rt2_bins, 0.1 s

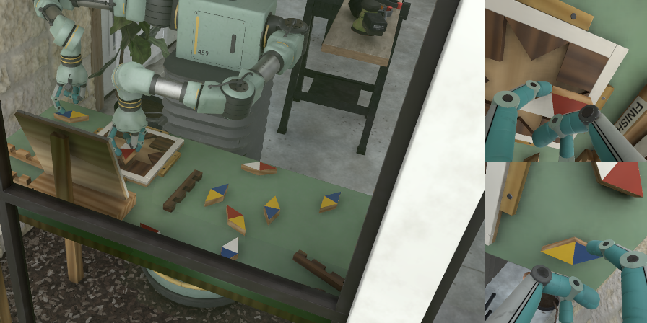R 303 -385 54, 0 0 -100, -11 -99 0, 53, tips 0 28 102, 33 19 147, -32 19 146. L 454 -125 54, 0 0 -100, 69 72 0, 43, tips 0 -29 103, 26 -15 147, -27 -14 147. Base. Camera 1637 435 989, -80 -16 -58, -27 95 12

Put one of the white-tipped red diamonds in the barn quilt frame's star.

0 128 128 123 128 128 128 160 128 128 128 128 128 128 128 128 128 128 128 126 128 128 128 204 128 128 128 128 128 128 128 128 128 128 128 128
